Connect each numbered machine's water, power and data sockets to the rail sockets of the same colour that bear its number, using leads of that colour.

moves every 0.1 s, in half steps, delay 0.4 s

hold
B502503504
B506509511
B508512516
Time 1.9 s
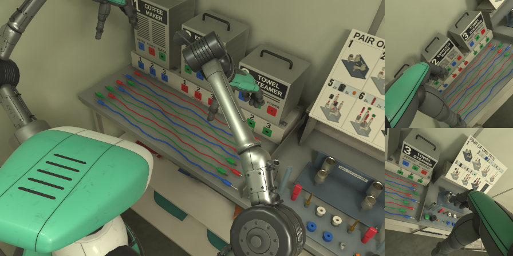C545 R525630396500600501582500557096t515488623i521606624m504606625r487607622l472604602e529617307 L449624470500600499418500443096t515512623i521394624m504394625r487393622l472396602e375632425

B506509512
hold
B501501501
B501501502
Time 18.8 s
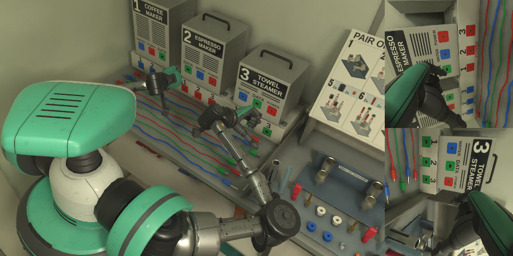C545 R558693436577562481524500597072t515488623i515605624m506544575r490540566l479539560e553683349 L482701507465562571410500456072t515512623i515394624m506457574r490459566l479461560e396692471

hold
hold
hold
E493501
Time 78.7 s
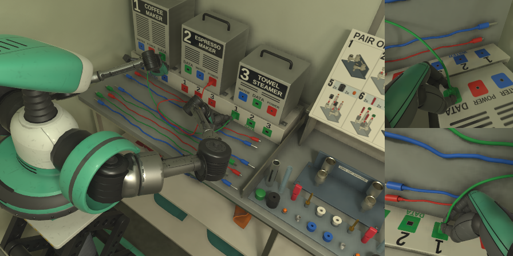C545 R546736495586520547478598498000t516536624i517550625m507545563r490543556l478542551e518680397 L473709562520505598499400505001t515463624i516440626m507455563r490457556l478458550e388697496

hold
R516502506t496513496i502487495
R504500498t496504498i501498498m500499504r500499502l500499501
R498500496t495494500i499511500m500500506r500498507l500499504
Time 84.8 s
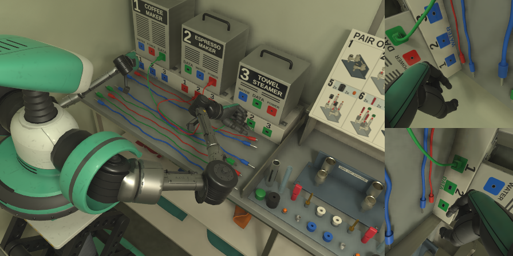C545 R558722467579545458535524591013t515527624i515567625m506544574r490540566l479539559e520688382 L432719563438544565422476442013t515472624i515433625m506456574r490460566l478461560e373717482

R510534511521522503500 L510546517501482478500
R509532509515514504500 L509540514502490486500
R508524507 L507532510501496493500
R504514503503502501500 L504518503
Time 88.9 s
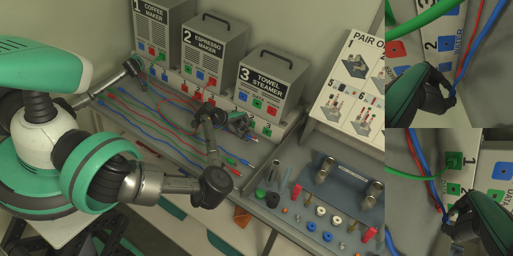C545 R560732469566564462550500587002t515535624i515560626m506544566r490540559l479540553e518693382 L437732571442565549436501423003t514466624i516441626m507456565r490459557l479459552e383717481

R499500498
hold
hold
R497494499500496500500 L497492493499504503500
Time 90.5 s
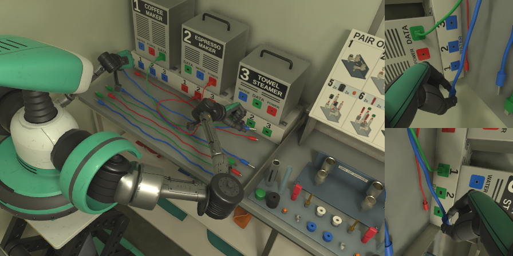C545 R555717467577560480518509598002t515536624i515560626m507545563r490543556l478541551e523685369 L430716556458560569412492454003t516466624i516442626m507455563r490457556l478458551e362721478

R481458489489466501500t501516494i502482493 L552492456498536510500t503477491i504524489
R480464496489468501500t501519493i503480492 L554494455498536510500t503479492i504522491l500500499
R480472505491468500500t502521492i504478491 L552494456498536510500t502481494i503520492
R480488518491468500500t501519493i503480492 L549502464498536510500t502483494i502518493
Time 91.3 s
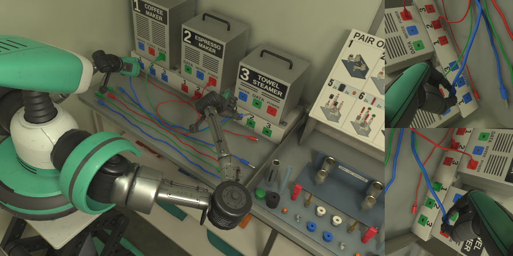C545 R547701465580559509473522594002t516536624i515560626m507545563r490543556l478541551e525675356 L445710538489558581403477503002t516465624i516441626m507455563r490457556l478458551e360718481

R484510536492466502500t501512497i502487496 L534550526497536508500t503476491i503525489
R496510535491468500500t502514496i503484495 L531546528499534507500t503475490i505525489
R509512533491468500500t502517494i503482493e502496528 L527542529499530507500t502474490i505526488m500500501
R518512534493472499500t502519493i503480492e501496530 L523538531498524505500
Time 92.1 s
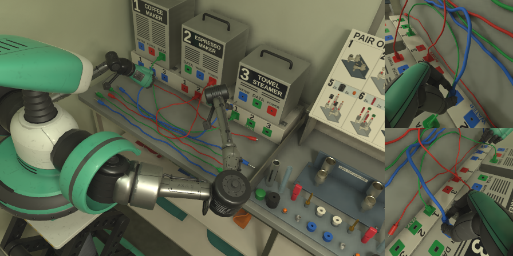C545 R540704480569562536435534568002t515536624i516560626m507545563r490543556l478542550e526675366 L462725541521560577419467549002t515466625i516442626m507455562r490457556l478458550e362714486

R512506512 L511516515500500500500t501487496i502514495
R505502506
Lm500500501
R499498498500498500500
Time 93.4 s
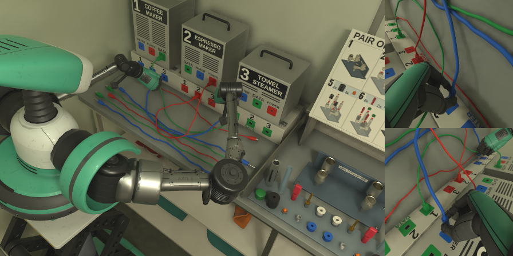C545 R547708488565563542427536558002t515536624i516560626m507545563r490543555l478542550e525676375 L468734549527561575424465555003t515466625i516441626m507455563r490457556l478458550e368712488

R509496509 L508498507
R509498509502500499500 L508498507
R508500507505498496500 L508498507502502499500
R504502503513494490500 L503500505507504492500
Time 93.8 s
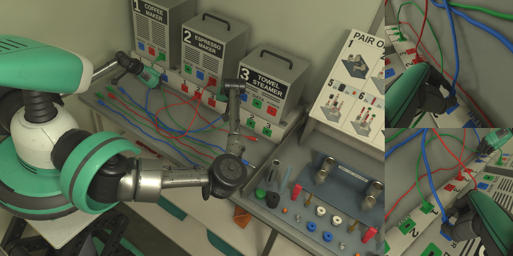C545 R549708491564566540427536558002t515536624i516560626m507545563r490543556l478542550e525676379 L470735552531563571428466561003t515466625i516441626m507455563r490457556l478458550e371710490

R501504497521490484500 L499504503516506486500
R499506494526488481500t501513496i502485495 L496506500521510484500
R499506494526488481500t501511496i502486495 L497504499522510481500
R500504496525488482500 L496504500522510481500
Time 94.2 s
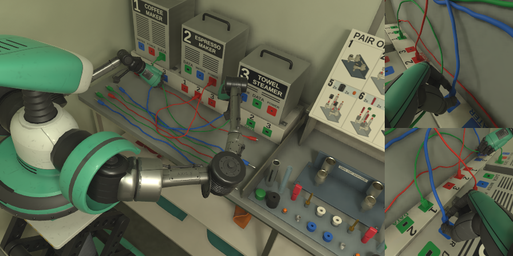C545 R551708493564565541426536557002t515536624i516560626m507545563r490543555l478542550e524676381 L471734554531563571429466562003t515466625i516441626m507455563r490457556l478458550e373709491

R498504496521490484500 L497504499519510484500
R498502496513494490500t501512496i501487496 L498502501511506490500
R499500498 L500500500505502496500
Rt502514496i502486496
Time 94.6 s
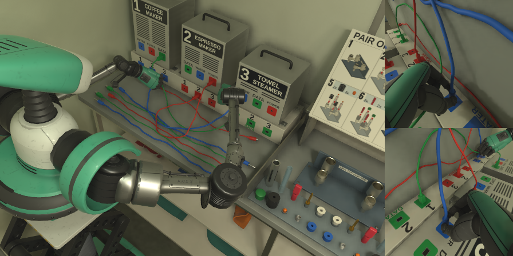C545 R551708492567549555427536558002t515536624i516560626m507545563r490543555l478542550e525679372 L471735554542550576429466561003t515466625i516441626m507455563r490457556l478458550e367712488

Rt502512496i502487496 Lt502484495i503516494
Rt502513496i503486495 L501498502t502485495
R504500503496498502500t502514495i503485494 L503498505495500504500
R506500508495496504500 L506498508491502509500t501483494i503518493
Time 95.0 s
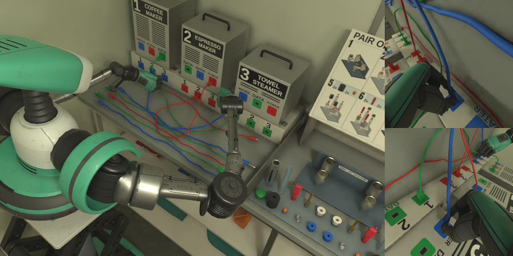C545 R551708492568538563427536558002t515535624i515560626m507545563r490543555l478542550e524681368 L471735554548540578429466562003t515466625i516441626m507455563r490457556l478458550e364715486

R510500513497496504500 L510498513492502506500t501480493i503521492
R515500517499496503500t501517494i502482494 L515500517495502503500t501477491i503524490
R518500520498496501500t501520493i503479492 L516502521498504501500t502475490i504526489
R519502522t501522491i503476490e499494522 L517502523499504503500t503472488i505529486
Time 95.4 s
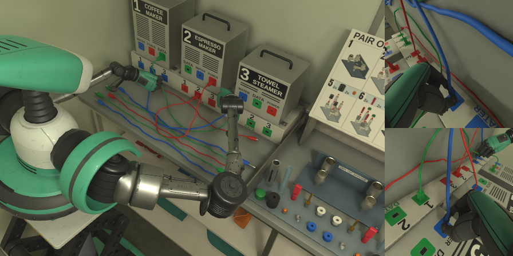C545 R551708492567539563426536557002t516536624i517560626m507545563r490543556l478542550e524681368 L471735554548541578429466562003t516466625i516441626m507455563r490457556l478458550e364714486

Rt501525490i503473488 Lt502470487i503532484
R511506515500498500500t501527488i501470486 L514504516t503470487
R510506513t502528488i502468485
Rt503528487i504469485
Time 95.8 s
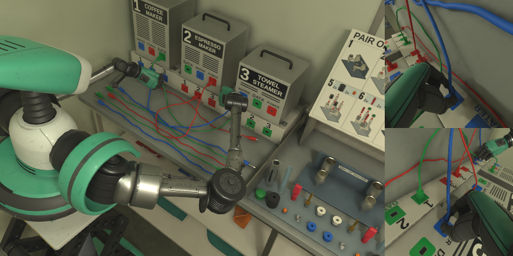C545 R553708494565542564424535554001t517536624i517560626m507545563r490543556l478542550e524681372 L473734556548545575431467565002t516465624i519442626m507455563r490457556l478458550e368712489

Rt502522491i503476490 L509504514t502470487i505531485
R505502506502498499500t500508498i501492498 L504502509504504494500t501479491i503522490m500500502r500501502l501501501
R501500502502496499500t499500500i499501500 L502502504507508492500t499495498i500506497m500503505r500501504l501501503
R500502500t499499500 L502502504t498507500i498494499m500501508r500504507l501503506
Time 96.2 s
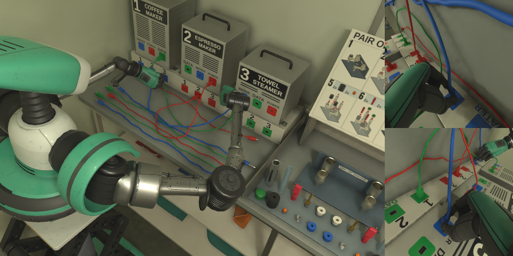C545 R553708495564542564423536553001t516537624i517560626m507545563r490543555l478542550e524680373 L473734556548546574432466565002t517465624i517442626m507455563r490457556l478458550e369711489

Rt500498499i500501499 Lt498508500i497492499r500502508l501502507
R500500500t500498499i500501499 L503500501t499508500i498492499m500500502l500501505
R499500498t500494500i499505499m500499502r500499501l500499501 L498500496t500504500i499496500m499500502r500499504
R493500490t499493501i498505500m500499505r500499502l501497503 L493500490t500501500i499499500m499500502r500500503l500500501
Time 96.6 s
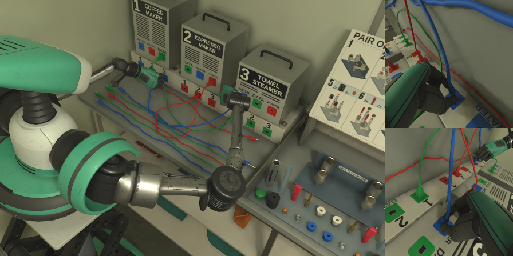C545 R553708495563541566423536552002t516536624i517561627m507545563r490543555l478542550e524680372 L473734556552543574433466566002t517465624i518441626m507456565r490458558l478459552e368712489

R486502484t499495501i499503500m500500506r500499505l500499504 L487500486
R483504482m500500506r500497505l501498504 L483500482i500501500m500500502
R483504482i500499500m500501504r500499506l501499505 L483500482
R488502488m500500502l500500503 L490500487r500500499
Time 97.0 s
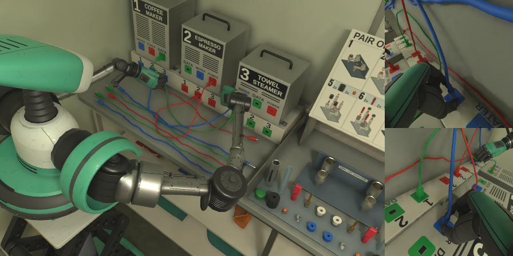C545 R553708495563541566422536552007t516533624i517564626m507545563r490543556l478542551e524680372 L474734557553542574434466567014t515473624i515433625m507456571r490460565l478461559e367712489

Rm500500502r500501503l500501503 L496500495m500500501
Rr500500502l500500502
Rm500500502
Rt500503500i500496500m500499503r500499501 Lt500498500i500502500
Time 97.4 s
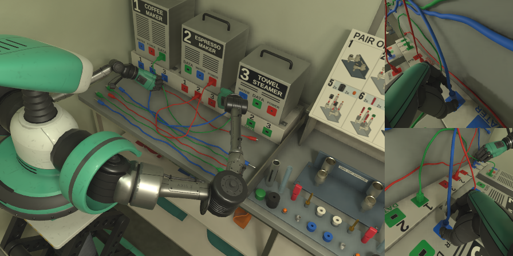C545 R550709492563541566422536552013t515527625i516567626m507544570r490540562l479539556e524680368 L470735553553542574434466567014t515473624i515433625m506457573r490460567l479461559e363713487

R501498502502498499500t500505500i500494500 L498498501501500497500t500496500i500504500
R504496505t500505500i500494500
Rt500505500i501493500 L498500501t500496500i500504500
Rt500505500i501494500 Lt500497500i500504500
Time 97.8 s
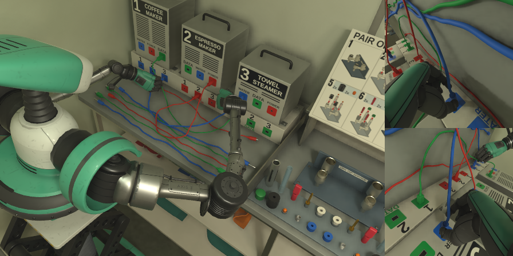C545 R550709491563541566422536552013t515527625i516567626m507544572r490541565l478539559e524680367 L470735553553542574434466567014t515473624i515433625m506457574r490460566l479461559e362713487

Rt500505500i501493500 Lt500497500i501504500
Rt500504498i500495498m500500499 Lt500497500i501504500
Rt500507497i501492496m500500498r500501498l501500499 Lt499497500i500504500
Rm500500497l501500498 Lt500497500i500504500
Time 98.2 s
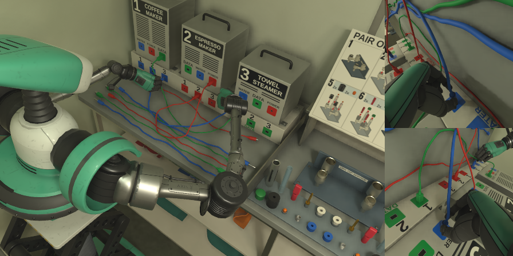C545 R550708492563540567422536551004t515533625i516560626m507543575r490540566l478539559e524680368 L470735553553541574433467566008t515469624i515437625m506457574r490460566l479461559e362713487

Rt500509498i501490497m500500497r500500497l501500497 Lt500496500i499500500
Rm500500497r500500497 Lt500496500i500499500
Rl500501498 Lt500501500i500502500
Rm500500498r500501499 Lt500495498i501509498m500500499r500500499l500499500
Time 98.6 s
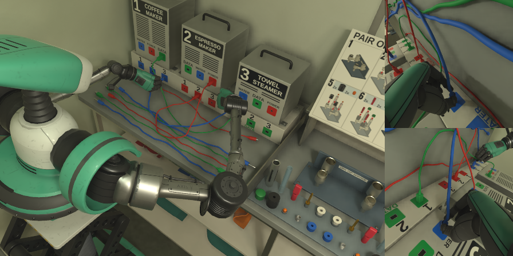C545 R550708492562540567422536551000t516535624i516556626m507543574r490540565l478539559e524680368 L470735553553541574433467566002t515465624i516441626m506457574r490460566l479461559e362713487

R505500506 L504500505t501492497i502512496m500500497r500500497l501499498
R507500510 L505500506t501493498i502509497
L505500506t500492498i501509497m500500497r500500497l501499497
Lt500491497i501511496m500500497r500500497
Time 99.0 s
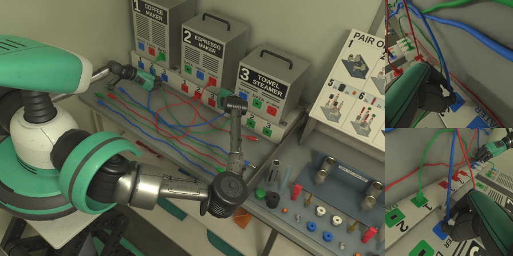C545 R550708492563540567422536552000t516536624i516556626m507543570r490540562l479540556e524680368 L470735553553541574433467566000t515463624i516441626m506456574r490460566l479461559e362713487

Lt501489496i502512495m500500497r500500497l500500498
Lt501487496i503514495m500500497r500500497l500500498
L503502507t501485495i503516494m500500497r500500497l500500498
R510500511 L507502510t501484494i503517493m500500497l500499498
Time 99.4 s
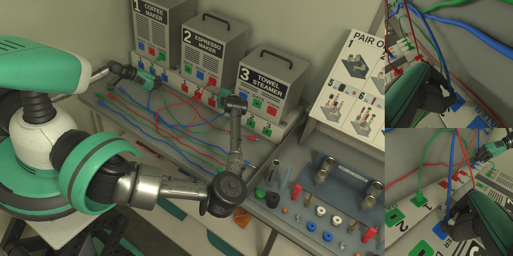C545 R550708492563540567422536552000t516536624i516555626m507544569r490541562l479540555e524681368 L470734553553541574433467566000t516462624i516444625m506456571r490460563l479460557e363713487

R513502514 L511504515i502517493m500500497r500499497l500499498
R514502516 L515504517m500500497l500499498
R515502517 L516506519
Lm500499498r499499499l500499499
hold
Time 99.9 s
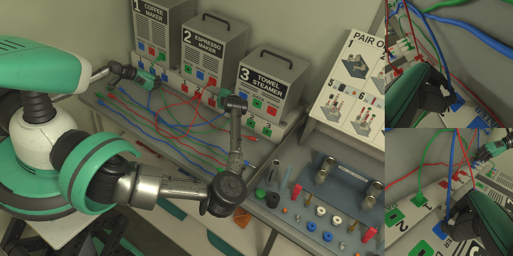C545 R550708492563541567422536552000t516536624i516555626m507544569r490541562l479540555e524681369 L470735553553541574433467567000t517462624i518444626m506456567r490460559l479460553e363713487

R510504513
Lr500498499
hold
R510504513 L516504521
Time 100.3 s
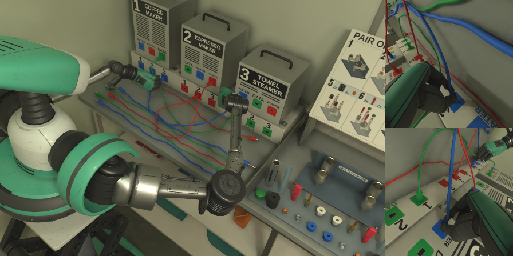C545 R551708493562541567422536551000t517536624i516555626m507544569r490541562l479540555e524681370 L470735553553541574433467567000t517461623i518444626m506456564r490459557l478458551e364713487

R512502516 L520504524
R515502517 L521504526
L515504517
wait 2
R510502511
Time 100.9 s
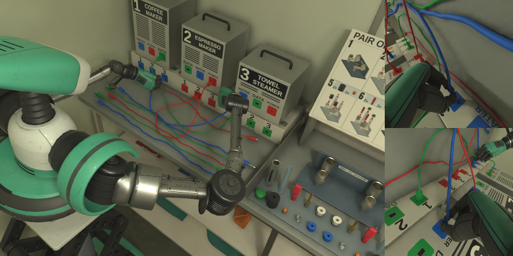C545 R551708493562541567422536551000t517536624i516555626m507544569r490541562l479540555e524681371 L472735554553541574433466566000t517461623i517444625m506455563r490457556l478458551e365713488

R500500500
R495500494 L510504513
R496500495
Rt500509498i502490497r500500499
Rt500510497i502489496m500500499l500500499
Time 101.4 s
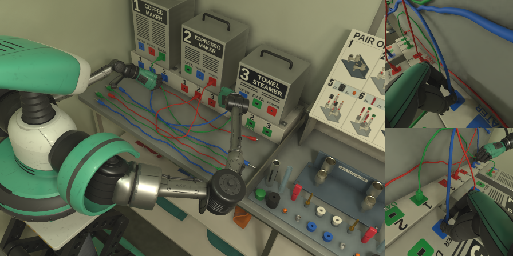C545 R551708493562541567422536551000t517537624i516555626m507544569r490541562l479540555e524681370 L472735555553541574433467566000t517461623i517444625m506455563r490457556l478458551e366712488

Rt500511497i502487496m500501498r500501498
R502504504t500512496i502486495l500500499 L511502515
R507504510t501513495i503485494m500500498r499501498l500501499 L513500518
R514506516t501515495i503484494m500500498l500501498 L514500520
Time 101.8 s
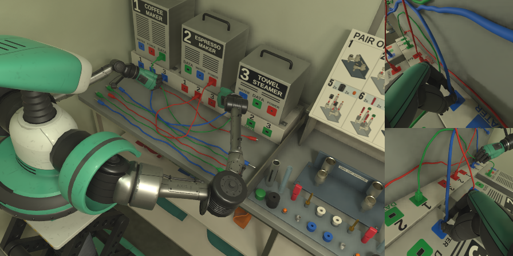C545 R551708493563540567422536552000t516537624i516555626m507543569r490541561l479540555e524681369 L472735555553542574433467567000t517461623i517444625m506455563r490457556l478458551e366712488

R518506520t501516494i503483493m500500498r500501498
R522508523t501517494i503482493m500501498r500501498l500500498
Ri503481492m500501498r500501498
Rl500501499 L511502515
Rr500500499 L504500503
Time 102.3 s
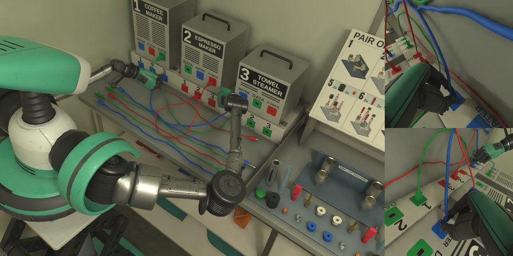C545 R551708493563540567422536551000t516538624i517554626m507544566r490542559l478541553e524681370 L472734555553542574433467567000t517461623i517444626m506455563r490457556l478458551e366712488

R518508520 L497500495
L498502496
L501502497
hold
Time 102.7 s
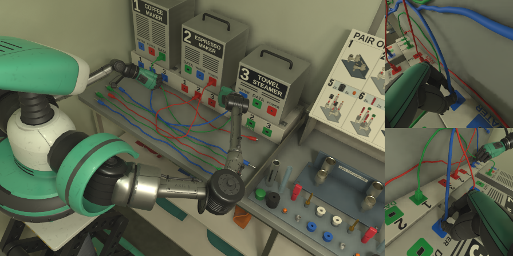C545 R551708493563541567422536552000t516540624i518556627m507545564r490543557l478541551e524681371 L472734555553541574433466567000t517461623i517444626m506455563r490457556l478458551e367712488

hold
R518504520 L509504509
R517502516 L515506517
L519506526
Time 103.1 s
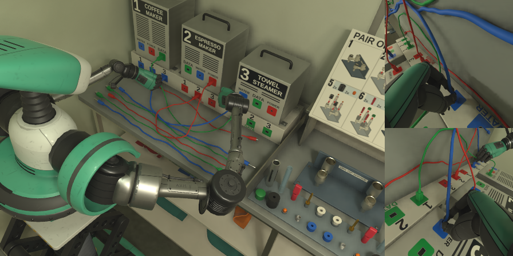C545 R551708493562541566422536551000t515539624i516555626m507545563r490543556l478542551e524681370 L472734555553541574433466566000t516461624i517444626m506455563r490457556l478458551e365713488

L522506534
L520506533
R513504518
R503504507
R496504495
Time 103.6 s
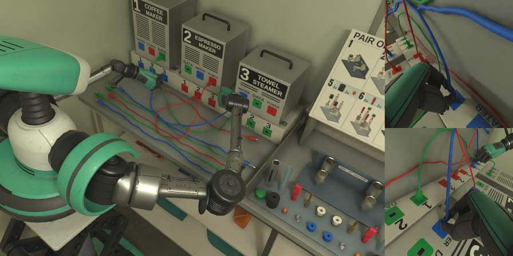C545 R551708493562541567422536551000t516539624i517555626m507545563r490543556l478542551e524681371 L472734555553541574433467567000t517460623i517444626m506455563r490457556l478458551e366712488

R495506494 Lt499487496
Rm500500499 L520506533t499493498i501511496m500500501r500500501
Rt502515494 L520506533t499496499i500508497m500501502r500501502l501501502
R502508504 Lm500501503r500501503l501502503
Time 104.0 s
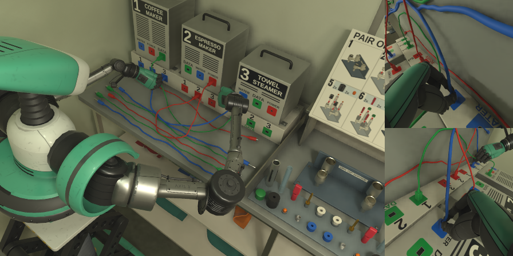C545 R551707493563540567422536551000t516539624i516555626m507545563r490543556l478542551e524681371 L472734555553542573434467567000t517460623i518444626m506455563r490457556l478458551e367712489

hold
Lm500500503r500501502l500501502
hold
R507508506 L520504528
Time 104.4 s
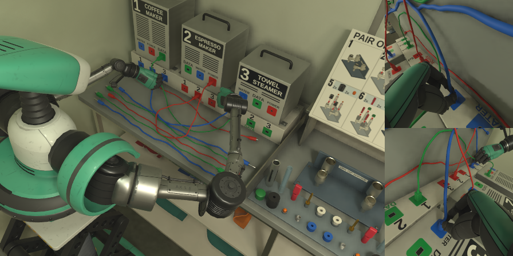C545 R550707492563539567422536552000t515541624i516554626m507545563r490543556l478542551e524681369 L472734556553542573434467567000t518461623i518443625m506455564r490457557l478458551e367712489

R513512514 L516502524
R521514521e501496517 L514500520
R528516527 L516500519
R532518527
R531522523 L517500518
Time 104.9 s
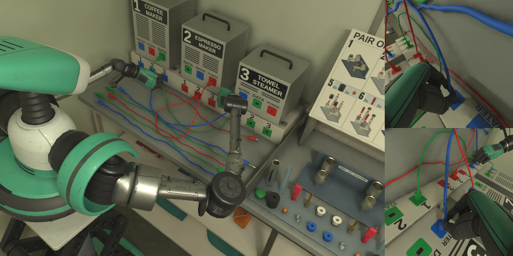C545 R550707492563539567422536552000t514542623i516554626m507545563r490543556l478542551e524681369 L472734556553542573434466567000t518461623i517444625m506456568r490459560l478460555e367712489

L512500512
L503500501
L497502495
L498508496t499495499i501508498m500501501r500500501l501500501
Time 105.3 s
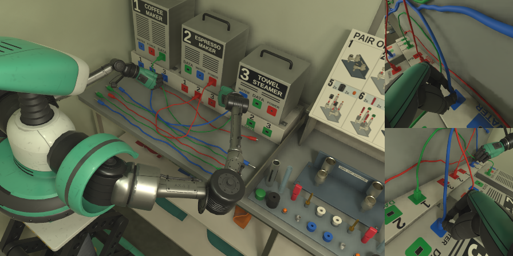C545 R551707494562540567422535552000t516542623i517552625m507545563r490543556l478542551e524680371 L472734555553542574434466567000t518461623i517443625m506456568r490459560l478460555e367712489

Lt499498500
R530522521
Lt499503502i500498501m500500506r500501505l500501504
R524518518t501512496i503485494m500500501l500499500 L504508505t499509501i499492500m500500503r500500502l500500502e500504496
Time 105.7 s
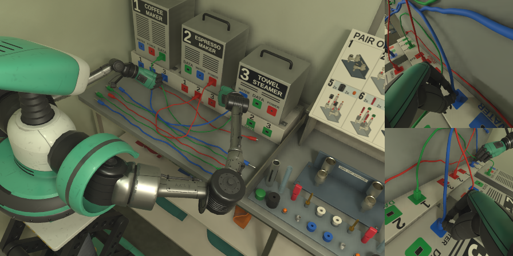C545 R551707494562540567422535551000t516542623i517552625m507545562r490543556l478542551e524680371 L471733554553540574433466566000t516458622i517447624m506456568r490459560l478460555e365712488

R512510507t500502499i501496498m500500503r500499502l500499501 L503502501t499514501i498485500m500500502r500500502l500500502
R504506500t498491501i498509500m500499506r500498507l501499504 L502500499t500511500i498485499m500500502r500500502l500500502
R501504497t497487501i496514500m499498509r500498508l501498505 Li499492500
R499500498t498485502i497516501m499499508 L502498499i500499500
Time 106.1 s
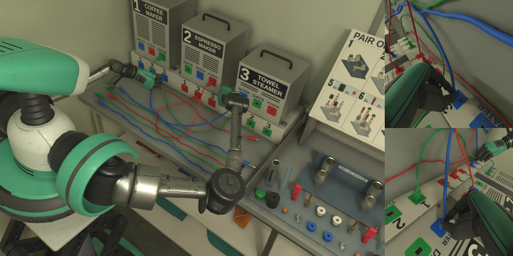C545 R551707494562540567422535551000t516542623i517552625m507545563r490543556l478542551e524680371 L471733554553540574433467566000t515460624i516445626m506457572r490460563l479461557e364713488

R499498498t499486501i498509500m500499504r500499503l500500502 L499498498i500503500
Rt500495500i499503500m500500502r500500502l500500502
R496500497t501500500 Li500502500
Rt500502500i500499500r500500501l500500502
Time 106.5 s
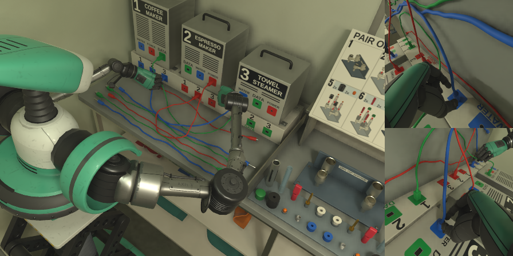C545 R551707494563540567422536551004t515533624i516561625m506543571r490541563l478540556e525680370 L470733554553541574433467566014t515472624i515431625m506457574r490459566l478461560e363713487

Rt500502500
Rl501500501
hold
hold
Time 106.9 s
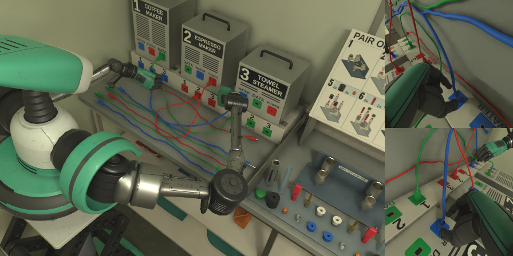C545 R551707493563540567422536552014t515526624i515567625m506543574r490540566l478540558e525680369 L470732553553541574433467566013t515473624i515433625m506457574r490459566l478461560e363713487

hold
L499500498
R496498497 L497498495
R492494493 L494494492
R486488484 L488488484
R481480478 L482478475
R473470471 L476468467
R469462466500502500500 L471460463500498500500
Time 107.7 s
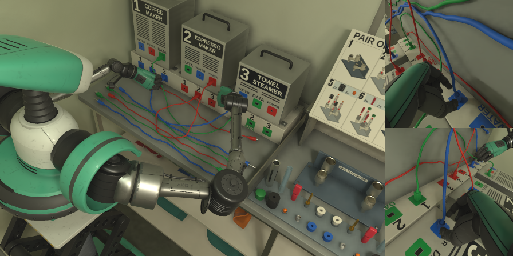C545 R550707493563540567422535552013t515527624i515566625m506543574r490540566l479540559e525680369 L470732553553541574433467566013t515473624i515434625m506457574r490459566l478461560e363713487

R468462464499508503500 L471456461497492499500
R468468464500516504500 L473456462497484499500
R471476467500524504500 L476458463496474500500
R472484469499530507500 L476462463496468500500
